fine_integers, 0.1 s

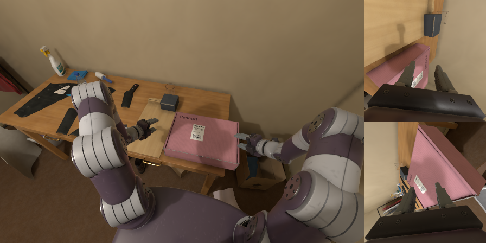R 479 -167 207, 50 59 -63, -40 -49 -77, 50. L 468 298 202, 81 -29 -50, 48 -16 86, 50. Base. Head 14 52. Camera 16 19 873, 60 15 -78, 25 -97 0
47870,-16697,20659,-21486,7772,-3828,5020,46802,29755,20240,17795,12700,7203,5024,0,0,0,2513,8996

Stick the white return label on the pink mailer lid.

47191,-22057,21534,-20633,9058,-4617,5020,46808,29756,20237,17794,12715,7205,5024,-9,-20,2,2509,8999
